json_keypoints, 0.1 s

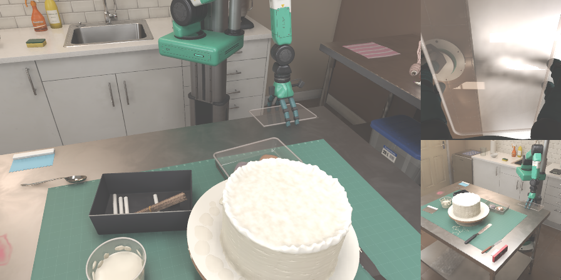R 134 465 -8, 6 14 -99, 70 70 14, 126, tips 18 -81 141, 18 86 139, -18 87 138, -18 -82 141. Camera 1219 745 638, -72 -40 -57, -49 87 0
{"arm": {"points": [126.9, 447.9, 110.2, 82.4, 414.1, -18.7, 185.2, 515.9, 2.0], "thumb": [18.4, -81.2, 141.3], "index": [18.4, 85.8, 139.1], "middle": [-18.4, 87.2, 137.9], "ring": [-18.4, -81.9, 140.6]}}

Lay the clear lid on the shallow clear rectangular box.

{"arm": {"points": [126.2, 444.4, 104.9, 80.7, 409.3, -23.3, 183.4, 511.5, -4.5], "thumb": [18.4, -72.8, 144.8], "index": [18.4, 67.4, 146.7], "middle": [-18.4, 68.1, 145.8], "ring": [-18.4, -69.2, 145.9]}}
